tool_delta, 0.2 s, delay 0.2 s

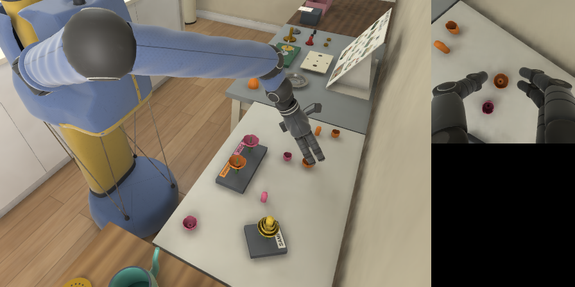R 324 673 648, 54 84 -10, 2 -13 -99, 62, tips 0 -43 177, 15 42 178, -15 42 178. Base. Camera 749, 0 70 71, 100 0 0

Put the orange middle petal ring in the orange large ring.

R502501502500500500499t500500500i500500500m500500500 B500500500
